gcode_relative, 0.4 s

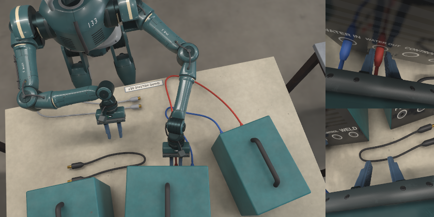R 533 52 171, 62 -6 -78, -9 -100 0, 36. L 706 274 80, 66 -14 -74, -21 -98 0, 23. Base. Camera 898 196 1323, -35 6 -93, 21 98 -2

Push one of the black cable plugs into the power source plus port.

T2 G91 G1 X-1.6 Y0.6 Z3.0 A0.0 B0.0 C0.0 S31.2
M100 (base) -0.4 0.0 0.0
